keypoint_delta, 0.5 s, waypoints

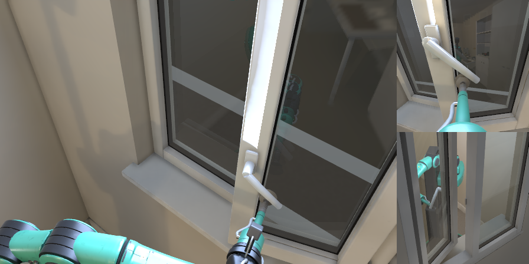R 172 737 516, 39 15 91, 92 -1 -39, 40. Camera 2130, 0 71 71, 100 -1 0

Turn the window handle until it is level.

R515462497519507495515506487
